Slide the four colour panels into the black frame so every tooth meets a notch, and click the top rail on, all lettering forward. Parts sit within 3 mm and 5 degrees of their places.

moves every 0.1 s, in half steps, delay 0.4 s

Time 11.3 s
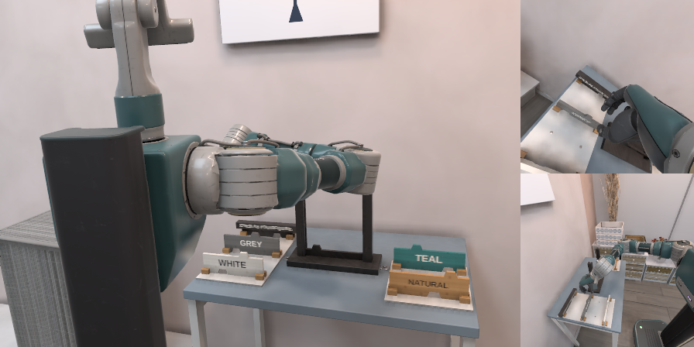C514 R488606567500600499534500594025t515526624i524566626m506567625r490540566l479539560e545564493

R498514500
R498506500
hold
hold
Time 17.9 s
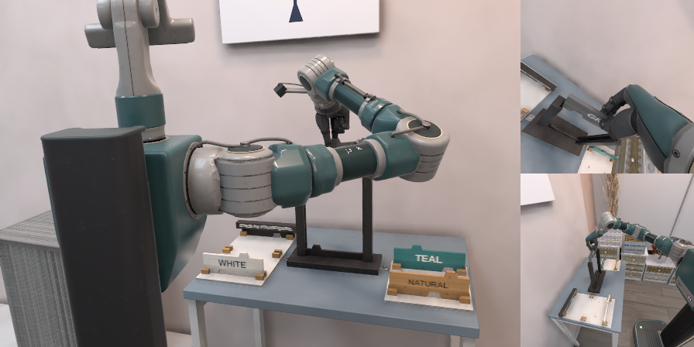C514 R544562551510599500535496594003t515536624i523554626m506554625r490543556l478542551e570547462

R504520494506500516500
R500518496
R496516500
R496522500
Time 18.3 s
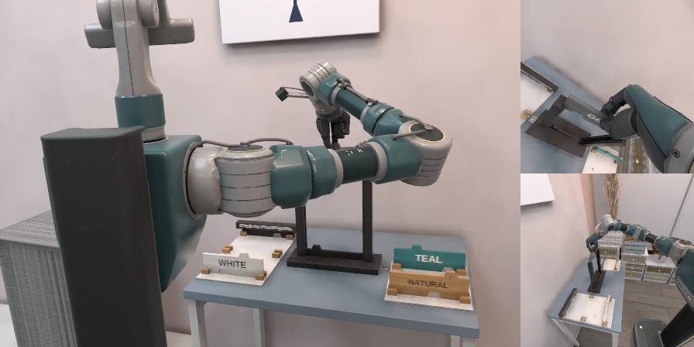C514 R544565551503600503536496593003t515536624i523554626m506554625r490543556l478542551e571549459

R496532498
R496544498e504508484
R496560500
R496574500
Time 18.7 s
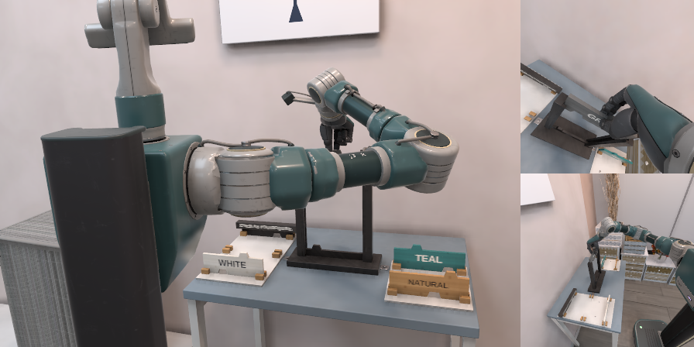C514 R544570551500600504536496593003t515536624i523554626m506554625r490543556l478542551e572551457

R496592500
R498600500
R498604500
R498602500
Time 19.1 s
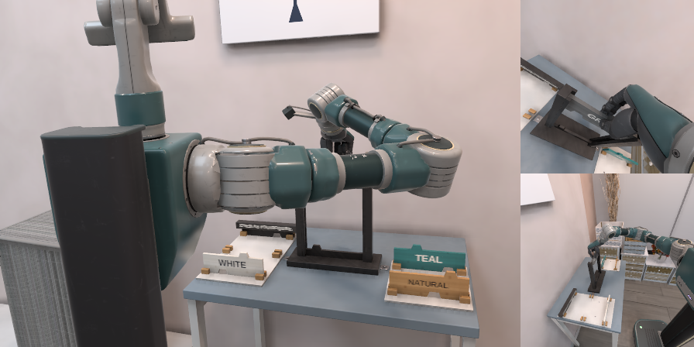C514 R544582551500600504536496593003t515536624i523554626m506554625r490543556l478542551e572553454

R496600500e500524490
R496592502t504520493i498490496
R498578500
R498562500
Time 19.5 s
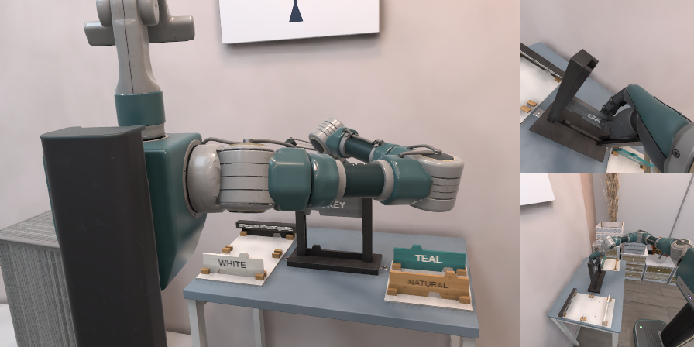C514 R544603550501600504536496593003t515536624i523553626m506554625r490543556l478542551e572560451

R496542500
R496526502
hold
hold
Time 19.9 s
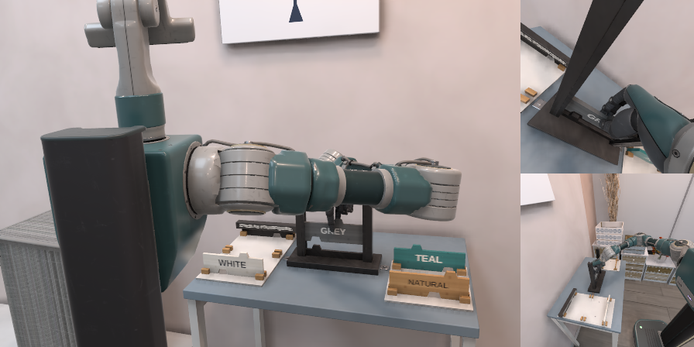C514 R544620550501600504535496593003t515536624i523553626m506554625r490543556l478542551e572565451

hold
R498500500t503516495i499493498m499494497
R500498498t501505498i500498499m500498499
Rt500499500i500501500m500501500
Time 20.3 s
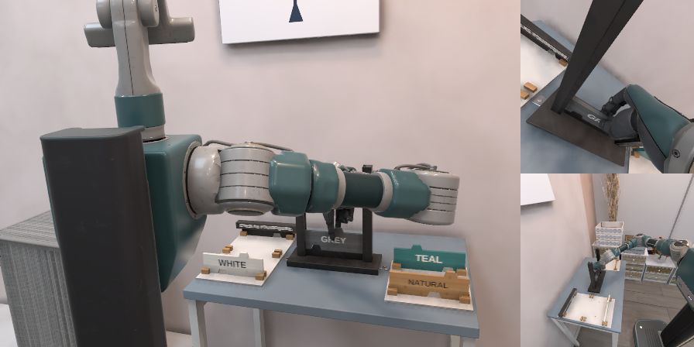C514 R544623550501600504535496593003t515535624i524553626m506553625r490543556l478542551e571566451

Rt500499500i499501500m500501500
Rt500499500i499502500m500502500
Rt500499500i500503500m500503500
Rt500495500i500507500m500507500r500499501l500499501
Rt500490499i500512500m500511500r500497503
R498494498t500493500i500510500r500498506l501498505
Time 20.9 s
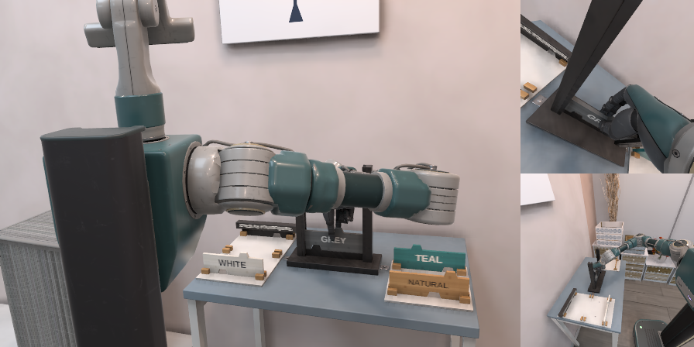C514 R544623551501600504535496593007t515533625i523554626m506555625r490543556l478542551e572566451

R498480498t500498500r500499504l501499504
R494462496r500500503
R484438486r500500502l501499503
R475430467498500500500r500500502
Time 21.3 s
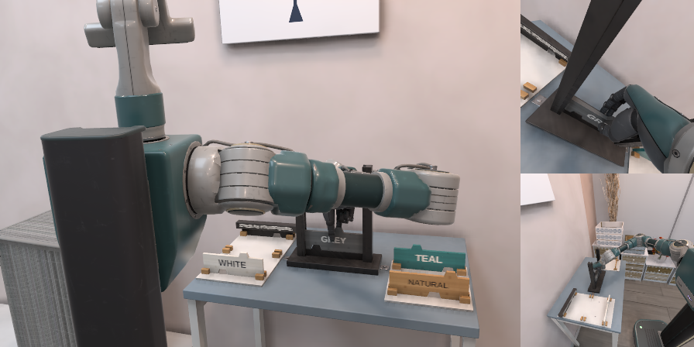C514 R545623550501600504535496593025t515525624i523565626m506565625r490540559l478540553e572566451

R468440435r500500502
R475460409r500500502l500500502
R507480398498500500500r500500502
R543490403496500500500r500500502
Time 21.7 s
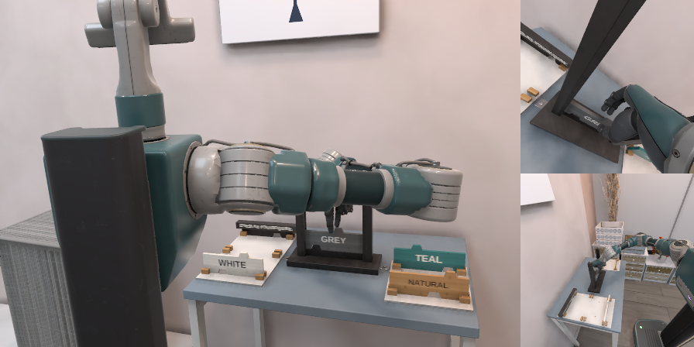C514 R542612548501600504536496593025t515526625i523567626m506567625r490540563l479539557e573562449

R569498410
R580500418
R586502423498498500500
R590500429496498500500
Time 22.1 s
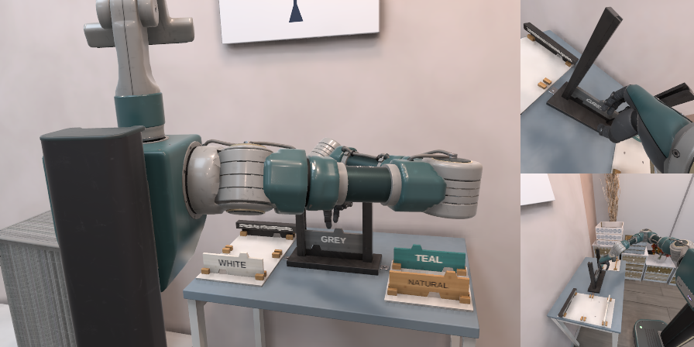C514 R543606529501600503536497593025t515526625i523567626m506567625r490540565l479539559e576556432

R596502437e480464417
R598508445e478470431
R598520447e480474445
R594532449498500500500
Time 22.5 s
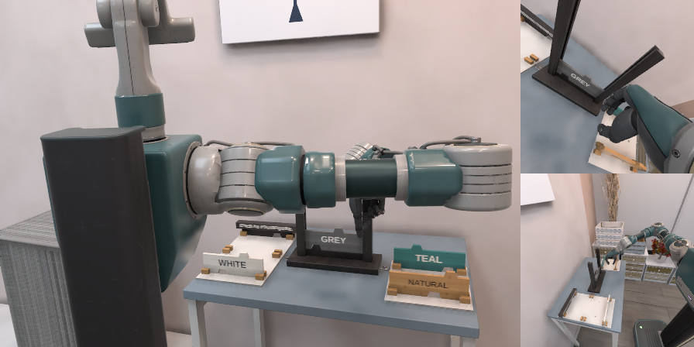C514 R561607513501600501535499594025t515526625i523567626m506567625r490540566l479539559e574544410

R579536456
R559540466
R535534479
R514526490
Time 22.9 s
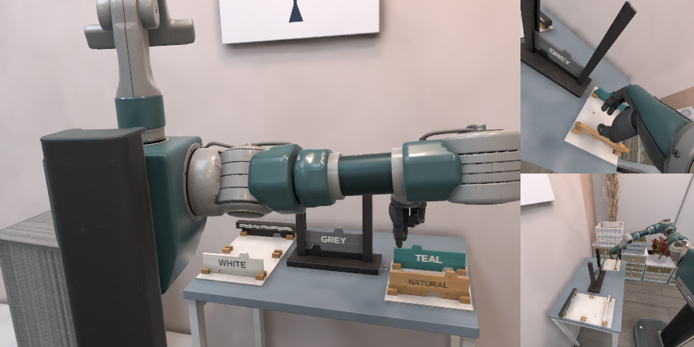C514 R581610501500600500535500594025t515526625i523567626m506567625r490540566l479539559e570539399

R502514498
R498506500
hold
hold
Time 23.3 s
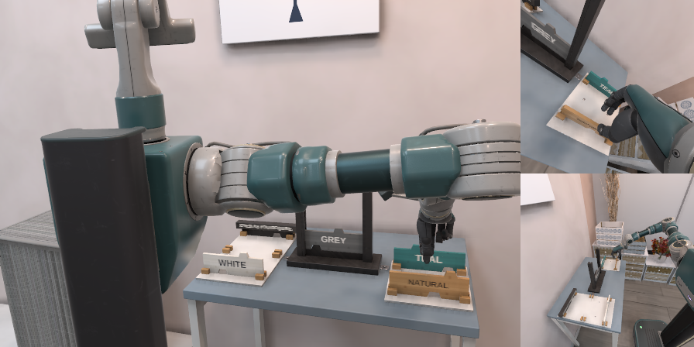C514 R590617496500600500535500594025t515526625i523567626m506567625r490540566l479539559e569538398

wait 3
R496498500
hold
hold
R498510498t500502500i500498500m500499500
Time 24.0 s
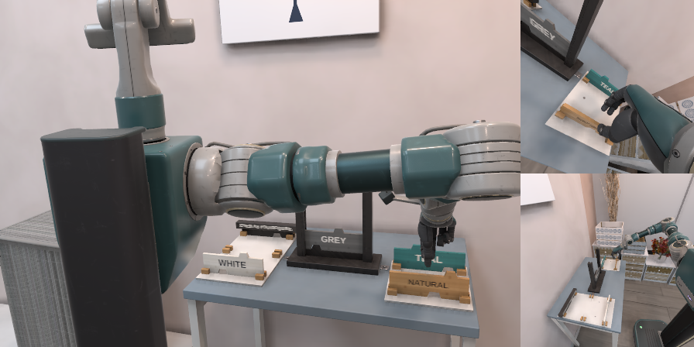C514 R590618496500600500535500594025t515526625i523567626m506567625r490540566l479539559e570538398

R498524496t500506500i500494500m500495500
R500542494
R500552496t500505500i500494500m500495500
R498546498t500505500i500494500m500495500
R496532500t500505500i500494500m500495500
R498516500t500505500i500493500m500495500
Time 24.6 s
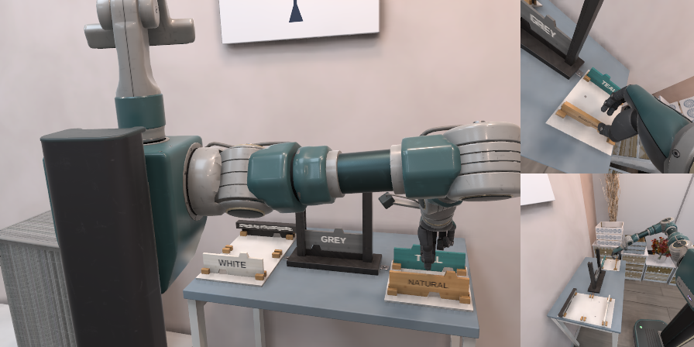C514 R590623496500600500535500594017t515531625i523562626m506563625r490540566l479539559e570539399

Rt500505500i500493499m500495500
Rt500500499i500498499m500495500
Rt500503499i500498499m500499500
Rt501512496i499494498m500498498r500500499
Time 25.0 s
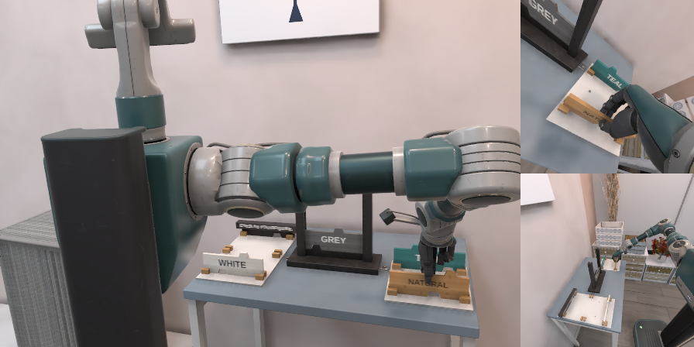C514 R591630496500600500535500594006t515536625i524556626m506557625r490540566l479539559e571541402

Rt502520494i498490497m500495497r500500497l500501498
Rt502523491i497487495m499491495l501500497
R496500498r500500497l501501497
Rt502521492r500500497l501501498
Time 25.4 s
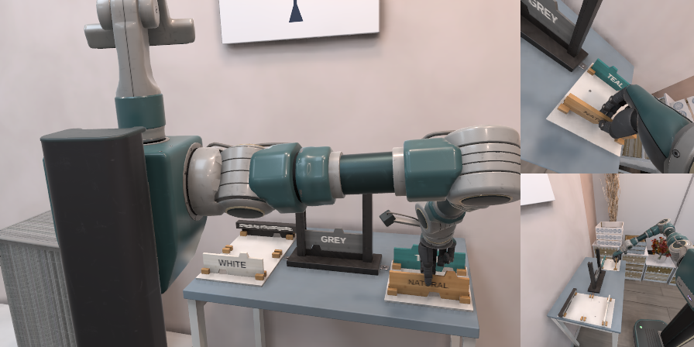C514 R591631496500600500535500594005t515535625i524555626m506555626r490540566l479539559e571541402

R496498498l500500498
R496488500r500500497l500500498
R496474500
R492452504r500501497l500501498
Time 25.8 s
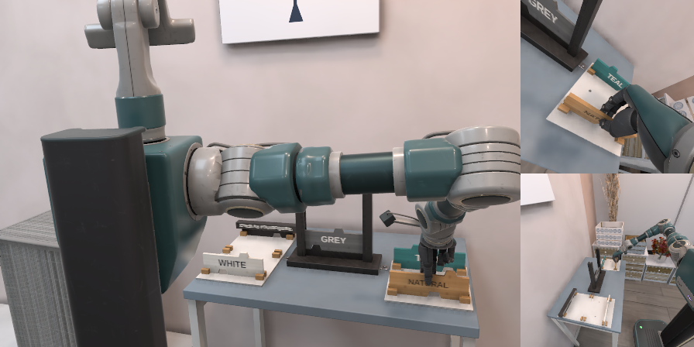C514 R591631495500600500535500594003t515537624i525554626m505555625r490540562l479540556e571541402

R486432510
R471414521
R461406531r500501498l500501498e498504494
R453402541498500498500
